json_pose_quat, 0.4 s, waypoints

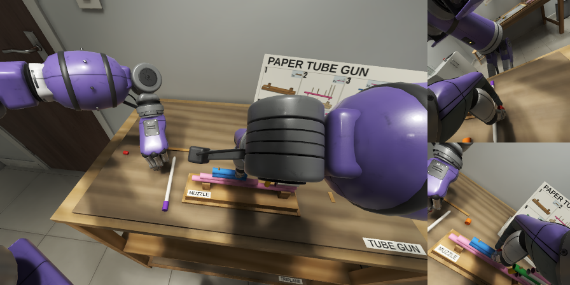R 392 89 127, -1 2 -100, 93 36 0, 1, tips 16 36 124, 16 59 126, 6 44 68, -10 42 59. L 354 315 49, 0 0 -100, 75 66 0, 1, tips 16 -36 124, 16 -59 125, 7 -45 64, -10 -42 57. Base. Head 28 46. Camera 174 38 434, 61 33 -72, 47 -88 0
{"right": {"position": [0.392, 0.089, 0.127], "rotation": [0.010, -0.565, -0.825, -0.007], "gripper": 0.001, "thumb": [0.016, 0.036, 0.124], "index": [0.016, 0.059, 0.126], "middle": [0.006, 0.044, 0.068], "ring": [-0.010, 0.042, 0.059]}, "left": {"position": [0.354, 0.315, 0.049], "rotation": [0.001, -0.414, -0.910, 0.001], "gripper": 0.001, "thumb": [0.016, -0.036, 0.124], "index": [0.016, -0.059, 0.125], "middle": [0.007, -0.045, 0.064], "ring": [-0.010, -0.042, 0.057]}, "base": [0.000, 0.000, 0.000], "head": [0.490, 0.803]}

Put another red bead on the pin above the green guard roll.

{"right": {"gripper": 0.014, "thumb": [0.015, 0.026, 0.124], "index": [0.015, 0.068, 0.126], "middle": [0.006, 0.044, 0.069], "ring": [-0.010, 0.041, 0.064]}, "left": {"position": [0.354, 0.315, 0.048], "rotation": [0.000, -0.416, -0.909, -0.001], "gripper": 0.000, "thumb": [0.016, -0.043, 0.122], "index": [0.017, -0.052, 0.123], "middle": [0.007, -0.044, 0.064]}, "head": [0.487, 0.803]}
